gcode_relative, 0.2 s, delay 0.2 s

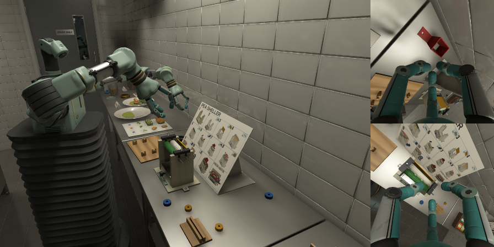R 526 -330 329, 55 11 -82, 48 -85 21, 42, tips 0 -29 147, 25 15 147, -25 14 146. L 675 167 169, 38 -32 -87, 92 15 35, 12, tips 0 18 144, 11 -6 143, -11 -6 143. Base. Camera 470 -1217 618, 14 92 -37, 99 -16 -2

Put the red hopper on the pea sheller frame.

T1 G91 G1 X0.0 Y0.0 Z0.0 A0.0 B0.0 C0.0 S41.5
T2 G91 G1 X9.6 Y-10.9 Z-15.6 A-2.1 B2.2 C3.1 S26.0
